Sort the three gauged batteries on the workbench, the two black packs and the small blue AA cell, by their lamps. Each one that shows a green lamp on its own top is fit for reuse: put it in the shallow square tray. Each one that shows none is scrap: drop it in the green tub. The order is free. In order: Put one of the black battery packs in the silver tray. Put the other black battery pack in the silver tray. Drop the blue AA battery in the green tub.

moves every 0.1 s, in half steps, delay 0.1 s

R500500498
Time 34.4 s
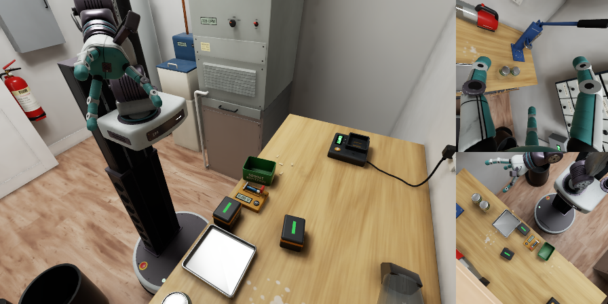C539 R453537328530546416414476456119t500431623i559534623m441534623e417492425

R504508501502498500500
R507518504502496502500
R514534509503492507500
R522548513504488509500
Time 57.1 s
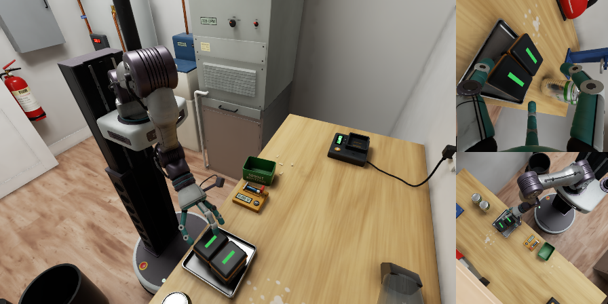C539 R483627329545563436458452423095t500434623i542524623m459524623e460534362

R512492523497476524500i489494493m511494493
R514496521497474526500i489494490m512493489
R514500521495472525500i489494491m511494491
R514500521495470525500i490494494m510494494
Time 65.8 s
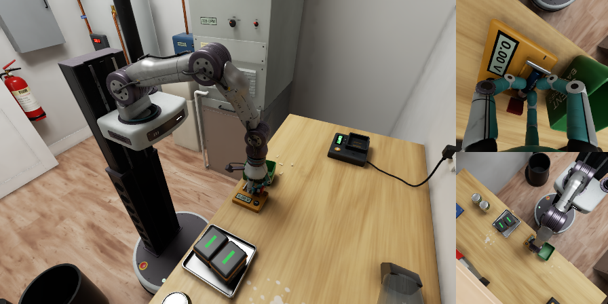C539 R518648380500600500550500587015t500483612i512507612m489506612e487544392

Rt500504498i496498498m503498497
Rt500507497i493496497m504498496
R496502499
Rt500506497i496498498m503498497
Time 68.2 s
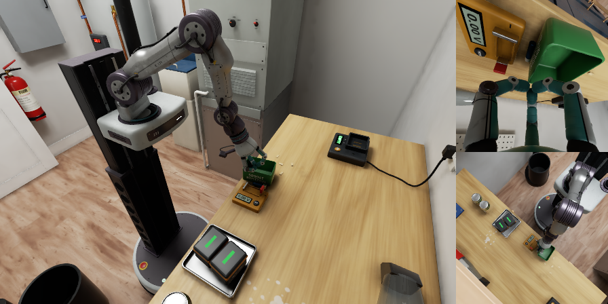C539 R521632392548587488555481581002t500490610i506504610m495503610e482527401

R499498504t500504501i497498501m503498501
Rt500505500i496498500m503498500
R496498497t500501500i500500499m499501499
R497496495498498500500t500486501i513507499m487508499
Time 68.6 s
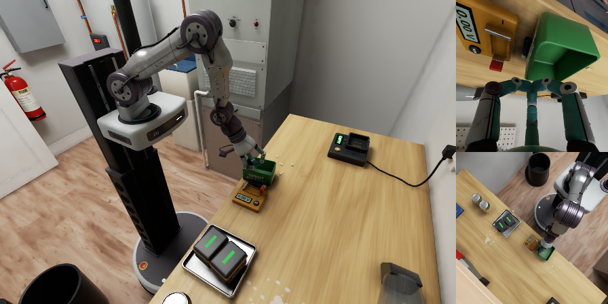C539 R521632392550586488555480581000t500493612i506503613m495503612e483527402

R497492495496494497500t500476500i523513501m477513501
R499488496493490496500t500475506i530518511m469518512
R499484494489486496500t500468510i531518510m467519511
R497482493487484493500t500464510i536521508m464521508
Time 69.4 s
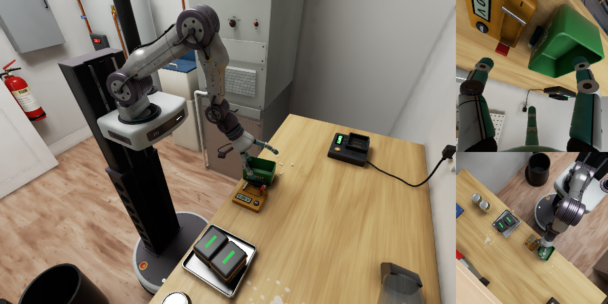C539 R521627391558580485538490592119t500432623i560534624m441534623e481524401

R498486491485484495500
R497490493483484494500
R497492493483484492500
R498492491483484494500
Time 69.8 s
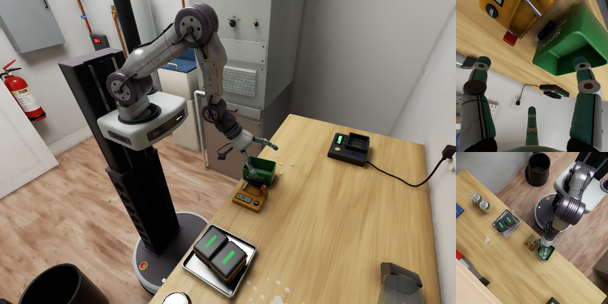C539 R521624390563576483527500596119t500431623i559534623m441534623e480524401

R500492492483484494500
R500494492481484494500
R498498491481484494500
R498498491481484494500
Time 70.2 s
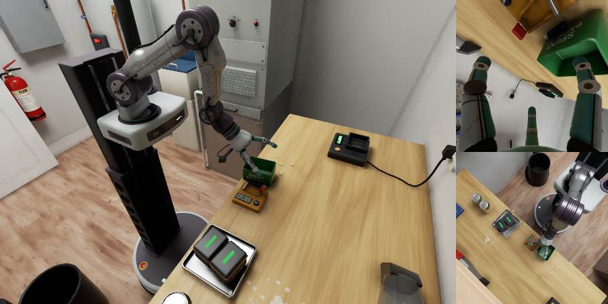C539 R522623389567572481516511598119t500431623i559534623m441534623e481525400

R498498491481484494500
R498498491481486494500
R498498491480486496500
R499498494484488497500
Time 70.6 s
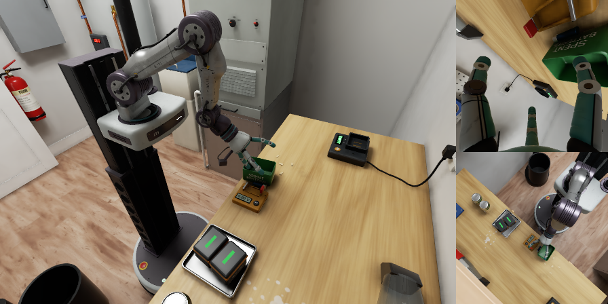C539 R522623387572567479506524597119t500431623i559534623m441534623e482528399

R499498496488492498500
R499498496493496496500
R496498497
hold
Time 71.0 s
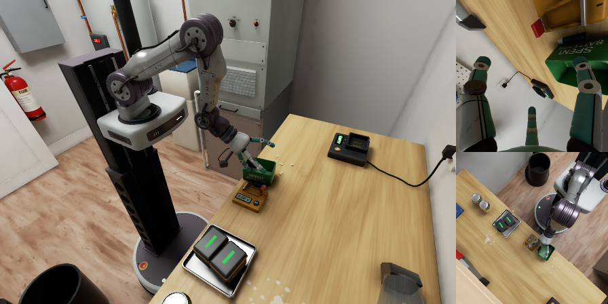C539 R522622387574564478502530595119t500431623i559534623m441534623e483529399

R496498499500500500500
hold
R498500498
R498500498
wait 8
R493508492500502500500
R488518489
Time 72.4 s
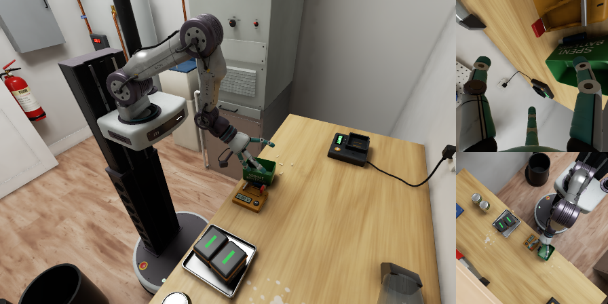C539 R522623387574564478502530595119t500431623i559534623m441534623e483529398

R489530492500502500500
R493538494
R496544497
R496544497
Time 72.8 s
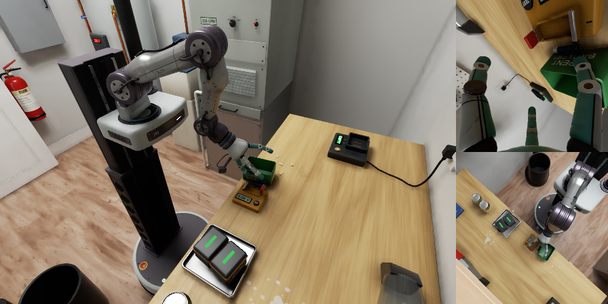C539 R521630386573564477503530595119t500431623i559534623m441534623e486537397

R501540496
R505536495
R514522493
R520508490
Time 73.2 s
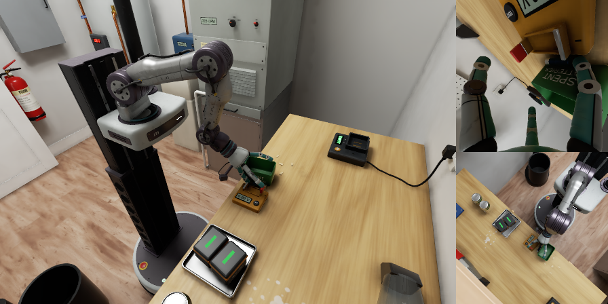C539 R523638385573564477503530595119t500431623i559534623m441534623e489545396

R525500489
R527498487
R527498487
R527498487
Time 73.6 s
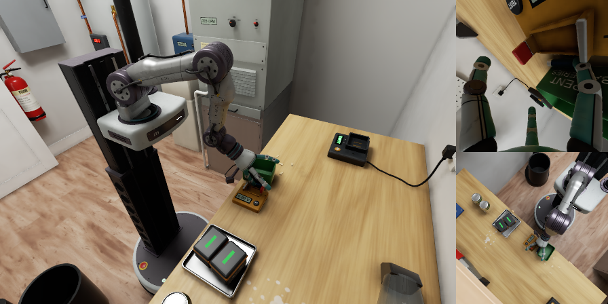C539 R529638383573564477503530595119t500431623i559534623m441534623e489544396

R527498487
R528498485500502500500
R526498485
R525498487
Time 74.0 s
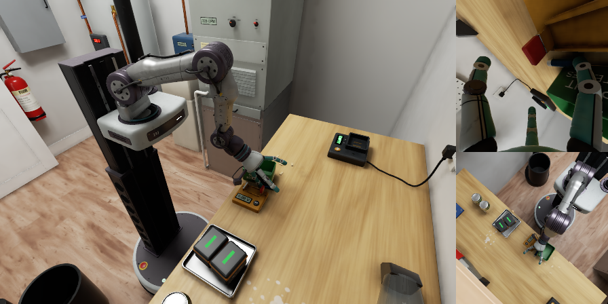C539 R535638380573564477504530595119t500431623i559534623m441534623e489544395

R527498487
R527498487
R525498487
R523498488
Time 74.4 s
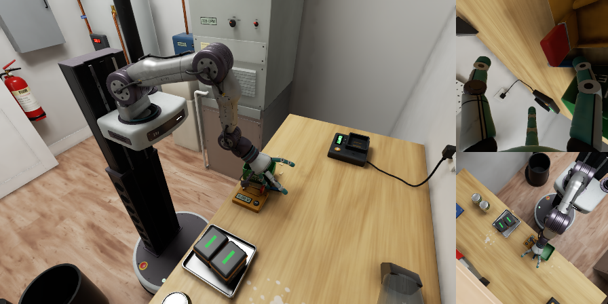C539 R541638378573564476504530595119t500431623i559534623m441534623e489545395

hold
R503498496
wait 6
R496498497
hold
hold
hold
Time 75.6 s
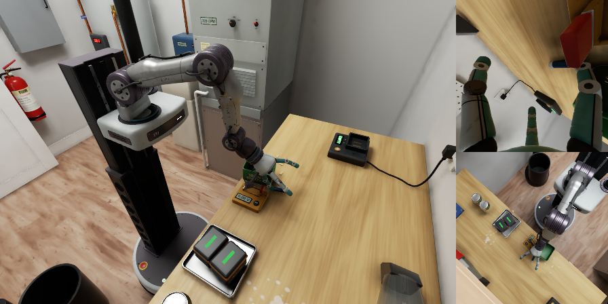C539 R542638377573564476504530595119t500431623i559534623m441534623e489545395

R496486497t500511500i490494500m510494500
R494470499t500512500
R490452498t500510499i491495499m510494499
R488440498502502500500t500507499i492495499m509495499
R490434498506504501500t500506500i491495500m510494500
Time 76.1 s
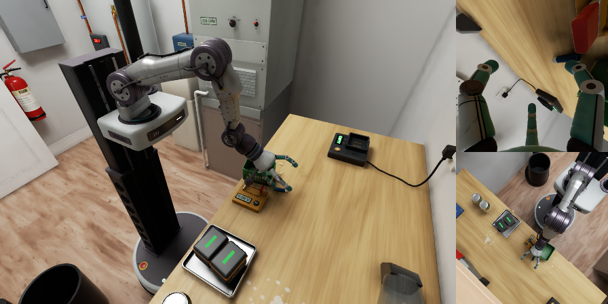C539 R541630377573564476505530595096t500444623i548528623m453527623e486537395

R490438498509508504500t500506500i490494500m511494499
R494462499517512508500t500506500i490494497m511494495
R496488497522516513500t500507500i490494494m511494492
R500504498524518513500t500508500i489494490m511493490
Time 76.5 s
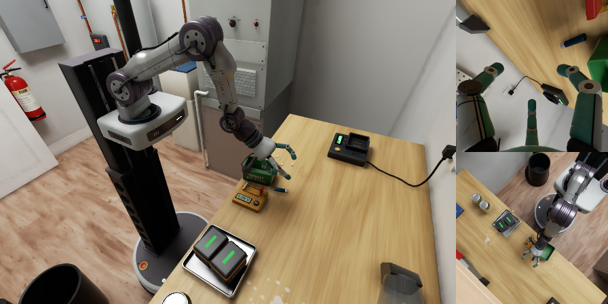C539 R540622377569569477510522597074t500451623i537521622m465520620e482528397

R502508498524520513500t500508497i490494490m506497494
R502510498523520515500t500508494i496498495m503498495
R500512498523520515500t500509492i497498497m503499498
R500512498521522515500t500512491i498499499
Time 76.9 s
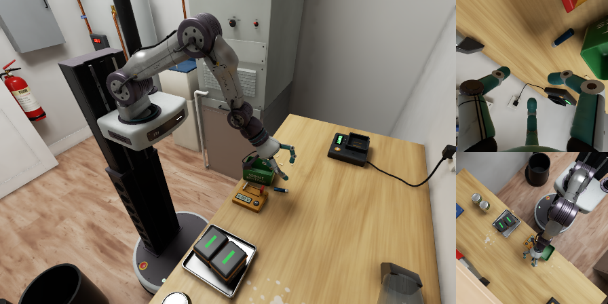C539 R541624377557580481524506597052t500463618i527515612m474515612e482529397

R500512498521522515500t500508498i497498498m503499499
R500510498519522514500t500499501i499499499m501500499
R500510498519522514500t500499499
R500510498517522516500t500501496
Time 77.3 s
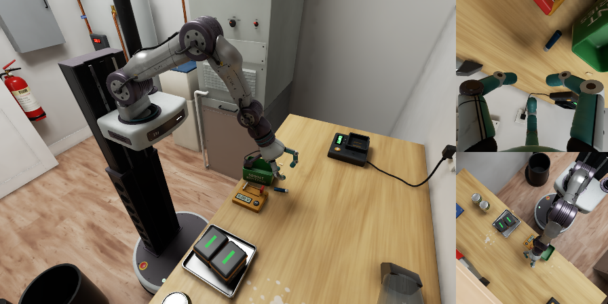C539 R541627377547587484537497593045t500468616i524514611m476514611e483531396

R498510500517522516500t500504496
R498510500516522513500t500502499i497498499m503498499
R498510500514522513500t500502499i500500501m500500501
R498510498514520513500t500500499i498499500m502499500
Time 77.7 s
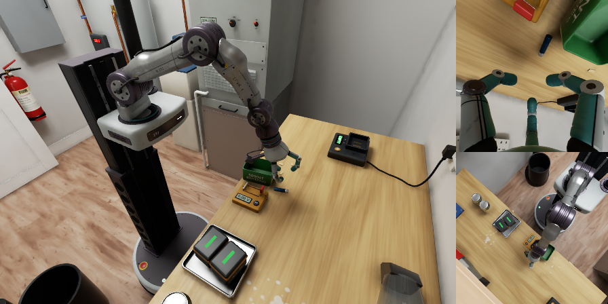C539 R541629377536593488552491585042t500471612i523514610m476514610e485534396

R498510498511520515500t500501499i501501501m499501501
R498508498511520515500
R498508500512522513500
R498508500510522512500
